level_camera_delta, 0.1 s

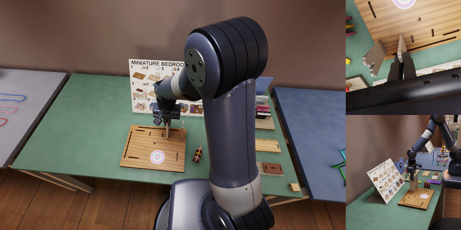R -25 638 396, -1 100 0, -100 -1 10, 6. Base. Head 5 55. Camera 787, 0 82 57, 100 0 0

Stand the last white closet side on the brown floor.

R500501500500500500494 B500500500
